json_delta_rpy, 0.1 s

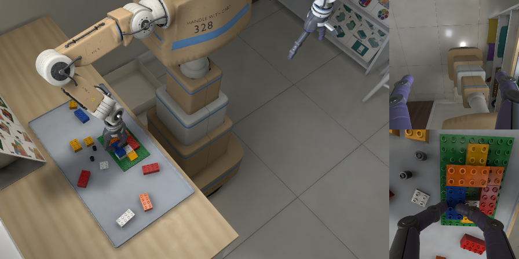R 107 -464 66, 1 -1 -100, -3 100 -1, 11, tips 0 -18 147, 0 10 144. L 384 142 484, 0 0 -100, 0 -100 0, 126, tips 0 75 146, 0 -74 147. Base. Camera 878 -799 1458, -39 38 -84, 62 78 6

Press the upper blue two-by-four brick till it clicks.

{"right": {"position": {"x": -0.2, "y": -0.5, "z": 3.7}, "grip": 0.45, "thumb": {"thumb_x": 0.0, "thumb_y": 6.9, "thumb_z": -1.4}, "index": {"index_x": 0.0, "index_y": 3.9, "index_z": -1.0}}, "left": {"position": {"x": -0.1, "y": 0.4, "z": 0.1}}}
